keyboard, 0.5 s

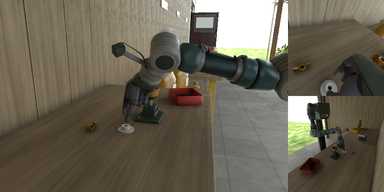R -49 220 609, -30 95 -6, -23 -1 97, 22, tips 15 21 124, 15 73 125, 7 44 74, -10 40 66, -22 39 59. Camera 269, 0 26 96, 100 -1 0

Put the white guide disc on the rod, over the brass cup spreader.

> d1 f22 s2
